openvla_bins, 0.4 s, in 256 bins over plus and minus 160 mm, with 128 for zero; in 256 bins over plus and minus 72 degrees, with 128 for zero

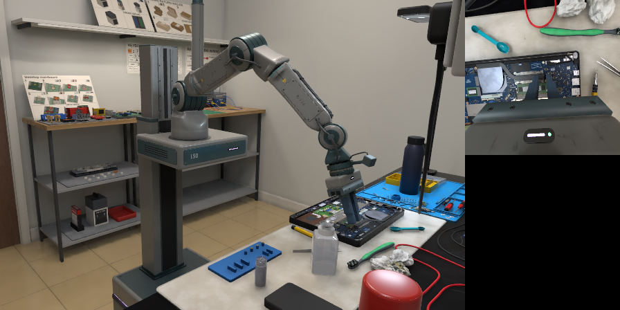R 322 168 944, 24 97 -2, -71 16 -69, 15. Base. Camera 409, 2 -97 -23

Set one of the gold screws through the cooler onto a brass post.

128 125 127 128 128 128 34 128 128 128
